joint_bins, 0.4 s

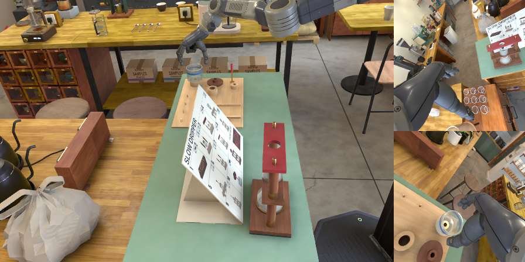R joints 14 74 84 51 -44 -59 -55, 589 -564 1038, 0 0 -100, 94 -34 0, 82, tips 15 -1 124, 24 95 125, 7 95 125, -10 40 66, -21 39 60. L joints 92 94 -42 110 98 -98 21, 362 368 1349, 0 0 -100, -100 0 0, 96, tips 15 12 123, 21 -106 124, 4 -106 125, -13 -107 122, -28 -104 102. Torso joints 736. Base. Camera 827 661 1613, -14 -79 -60, -97 24 -8

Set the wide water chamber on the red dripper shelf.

133 119 129 117 134 139 127 175 128 135 128 128 120 128 128 122 128 128 128 128 128 128 128 128 128 128 128 128 128 128 255 128 128 128 128 128 128 128 128 128 128 128 128 128 128 128 128 128 128 128
